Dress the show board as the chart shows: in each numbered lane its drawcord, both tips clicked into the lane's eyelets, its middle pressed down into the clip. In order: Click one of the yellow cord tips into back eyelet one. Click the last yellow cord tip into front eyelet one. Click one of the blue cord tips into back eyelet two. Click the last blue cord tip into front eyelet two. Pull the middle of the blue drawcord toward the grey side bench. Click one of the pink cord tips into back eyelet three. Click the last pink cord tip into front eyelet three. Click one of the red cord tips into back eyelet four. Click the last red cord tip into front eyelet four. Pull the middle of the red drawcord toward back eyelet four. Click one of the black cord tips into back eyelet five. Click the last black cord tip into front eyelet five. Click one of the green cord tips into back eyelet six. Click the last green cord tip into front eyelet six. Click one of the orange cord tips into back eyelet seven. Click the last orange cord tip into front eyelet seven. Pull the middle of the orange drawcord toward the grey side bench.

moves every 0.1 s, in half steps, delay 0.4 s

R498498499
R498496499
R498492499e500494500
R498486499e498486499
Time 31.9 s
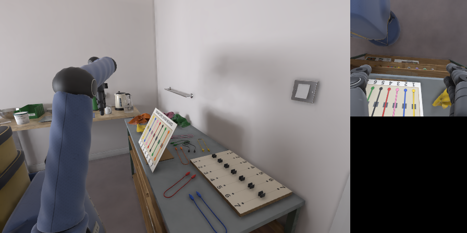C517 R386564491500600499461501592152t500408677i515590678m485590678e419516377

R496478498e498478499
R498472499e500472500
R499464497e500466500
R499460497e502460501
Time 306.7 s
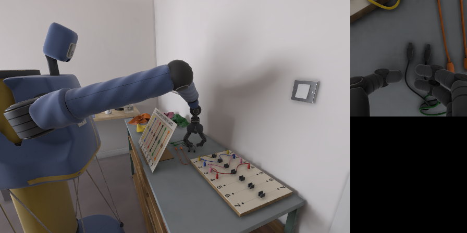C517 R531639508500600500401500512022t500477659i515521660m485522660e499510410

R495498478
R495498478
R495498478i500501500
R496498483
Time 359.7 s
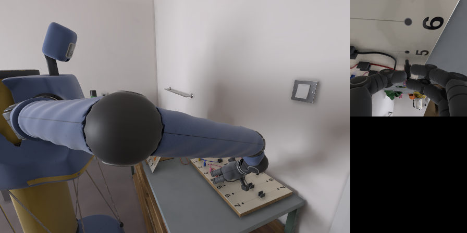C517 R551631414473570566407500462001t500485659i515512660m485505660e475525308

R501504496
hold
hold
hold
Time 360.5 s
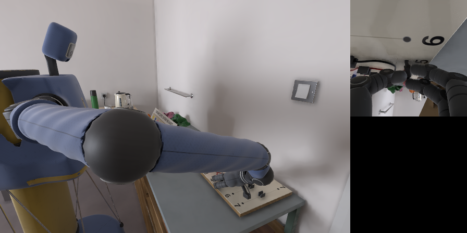C517 R552634412471564571407500462001t500485659i515512660m485504659e475531307

R504498493
R504496491
R505496489
R507498489
R507500489
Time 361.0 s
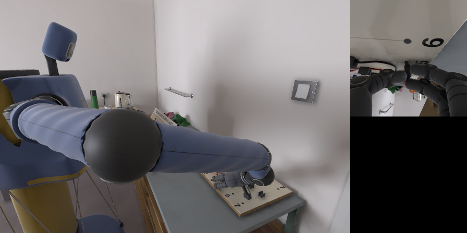C517 R552634411471564571407500462001t500485659i515512660m485504659e475531307

R507500487t500503498
R507502487
R505504489498500500500i500496498m500500501
R501506494492500498500
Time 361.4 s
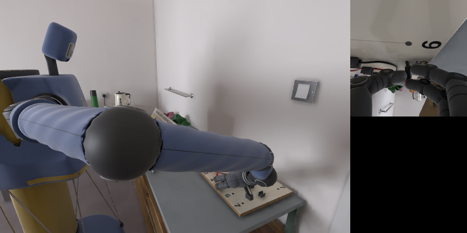C517 R553633410471564571407500462001t500485659i515513661m485504659e475530307

R498508500485500494500
R495506503481500493500
R495506503479500493500
R495510505481500493500
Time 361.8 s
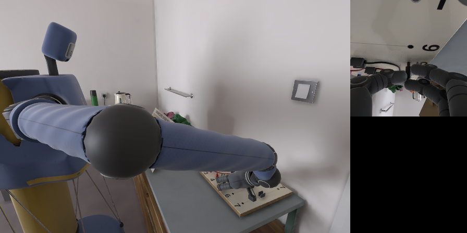C517 R555633407471564571407501462000t500486658i515511660m485503657e475529308

R495512503481500493500
R495514503485500494500e509502513
R497514503488500497500e509514506
R493514503e507510506
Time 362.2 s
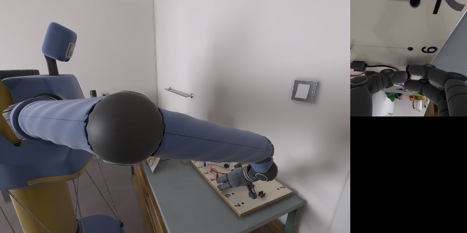C517 R555634407475573563407500462000t500486658i515509659m485502657e476524310

R491516502496500499500e505508505
R491516502
R491516502
hold
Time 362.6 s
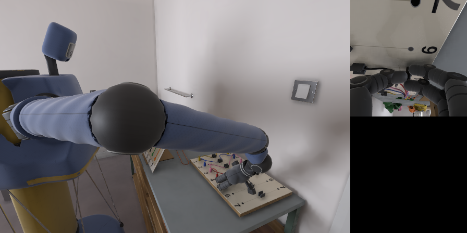C517 R555635407478580556407500462000t500486658i515509659m485502655e477522312

hold
R491512502t500502500i500501500m500504505
R491506502t500498500i500506500m500511505
R493502502t500493502i500511501m500519506
R493494504t500491502i500512501m500519505
R493478502t500493500m500519505
R497462503498498500500t500497499m500517504
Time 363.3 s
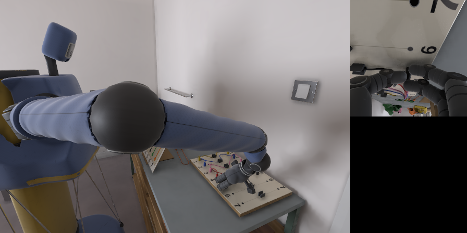C517 R555635407478581555407501462000t500485658i515509659m485501655e477521312

R510450509491494496500m500506501
R525454516481490491500m500500501e530462556
R540468524474486488500m500497500e544462582
R549486526466482486500e555468606
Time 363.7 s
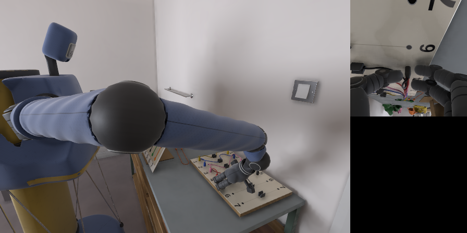C517 R555634407478581555407500462020t500477660i515521660m485518659e476521311

R562490531458478480500e561476625
R568490535453474474500e558480635
R563490536455474473500e547472632
R553492529463478475500e533468613
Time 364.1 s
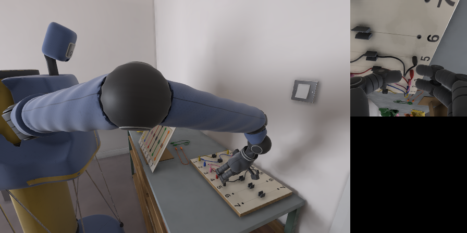C517 R560625409480587544410501457024t500476658i515523660m485524660e480513320

R538492521472486479500
R525496514481490485500
R513498507
hold
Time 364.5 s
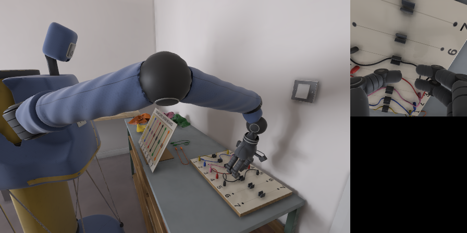C517 R574625414490598515419500442024t500476658i515523660m485523660e491507345

R498496501499500498500
hold
hold
R500514502
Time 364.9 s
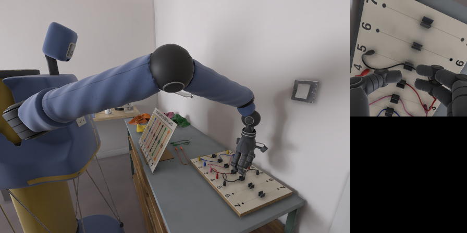C517 R580624417499600501424500436024t500476658i515523660m485523660e493502357

R500532500
R498544500
R498542500e513544499
R498532501e512546495
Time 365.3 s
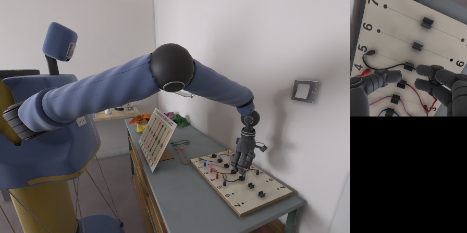C517 R580624417500600500424500436024t500476658i515523660m485523660e493502357

R498524501e510542494
R498518501
R496518501
hold
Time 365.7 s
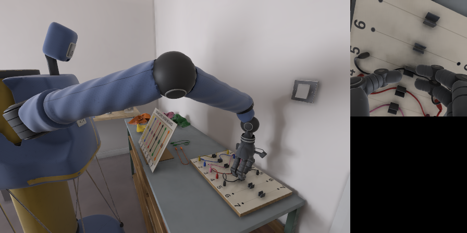C517 R580632417500600500424500435024t500476658i515523660m485523660e495508356

hold
hold
hold
hold
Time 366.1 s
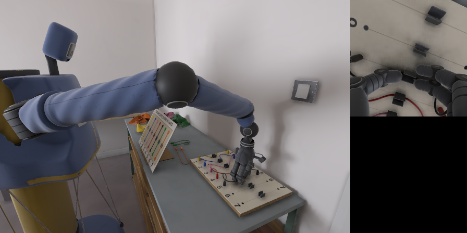C517 R580638417500600500424500436024t500476658i515523660m485523660e496513355

R498480501
R498460501t500501500i500498499m500498500
R497438503t500502499m500498499
R495428505500502500500i500498499
R488426516500506500500t500500501i500500501m500500501
